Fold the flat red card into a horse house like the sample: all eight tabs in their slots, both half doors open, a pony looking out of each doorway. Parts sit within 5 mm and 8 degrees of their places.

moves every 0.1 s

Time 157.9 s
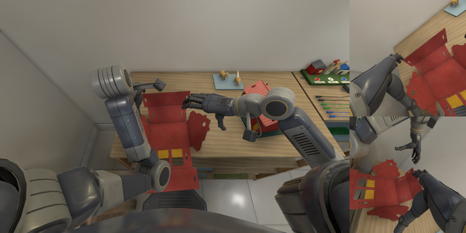C558 R527610317477597511413474542096t515464606i521630607m504630608r488631605l470624584e614599255 L469608329501599488507488401096t515535608i521372608m504373610r486376608l468385594e483617270 E500558

Lr502493496l501491490
R501502504499503502500t500506506i500492507m500492507r500492507l502493508 L496502501501500497500t500494506i500507507m500507507r501507507l503508507
R506506513496507507500t500512510i500487510m500488510r500488510l502489511 L487507505505502491500t500488509i500512510m500513510r500511509l503511511
R510509520494511511500i500487510m500488510r500488510l502489511 L480510507508502487500t500489509i500512510m500513510r500513510l501512510
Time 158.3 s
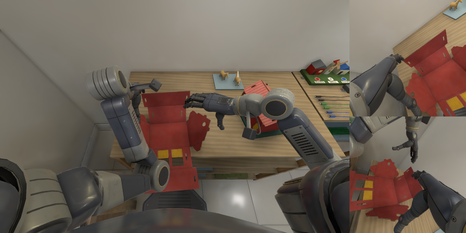C558 R528612320472596510417471547096t515469612i521623613m504623614r488624611l471618592e612601253 L467610331507599491505491401096t515530612i521377613m504377615r488377611l472387596e482618269 E500558

R511510523494512513500t500508506i500487509m500488509r500487508l501489509 L478511508510502486500t500491506i500513509m500513509r500513508l500505503
R511510522494512513500t500505503i500489507m500488507r500489507l500496504 L478511509510502486500i500512507m500511506r500511507l500504503
R512510522493512512500t500504502i500493504m500493503r500494503l500496503 L478511509510502485500t500496502i500508504m500506503r500505503e491506495
R512510522493512512500t500504502i500496502m500496502r500496502l500497502 L479511509510503485500t500496502i500504502m500503501r500503502e492504496
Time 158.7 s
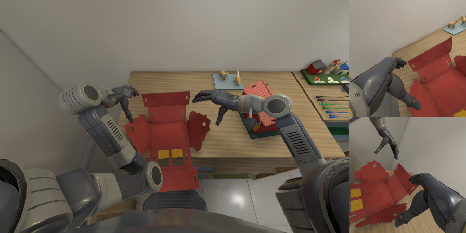C558 R533616331456589507434462564096t515479618i521609623m504609624r488610620l472608600e607608248 L458615335529596505501505400096t515521619i521392623m504391624r488390620l472393600e477622267 E500558

R511510522494512513500t500506504 L479512509509502486500t500493504e491504497
R511510522494512513500t500504502i500497501m500498501r500499501 L479512508509502486500t500496501i500505502m500504501e491503500
R511510521494512512500t500512503i500491503m500494501 L480512508510503486500t500501499i501500500m500500501
R511510521494512512500t500503501i500501500m500500499 L480512509510502486500t500498501m500499500
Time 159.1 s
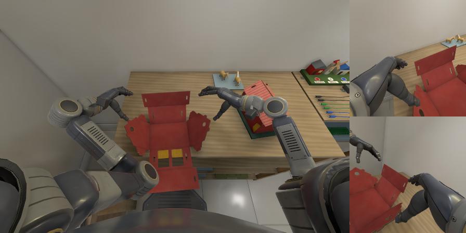C558 R537621341440580508455458579096t515487622i521604625m504606625r488608621l472606601e601614246 L450620340549586516500519402096t515515621i521395624m504393625r488392621l472394601e473623266 E500558

R511511521494512512500m500502500 L479512509509502485500
R510512521494512512500e491507503 L481514509509503485500i500499500
R508514521494512512500m500501500 L484518509510502486500
R503518516494510511500 L492521506508501488500
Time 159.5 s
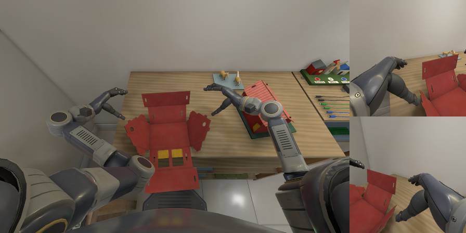C558 R542626351428568513478460589096t515487622i521607624m504608625r488608621l472606601e596617246 L443626345567570526502533406096t515514622i521392623m504392624r488392621l472394601e469623271 E500558

R493524508496508508500 L503525501505501492500e502501493
R485527500498505505500 L513526498503501495500e508502485
R482526494 L518525496e510503481
R484520493500501500500 L515519496
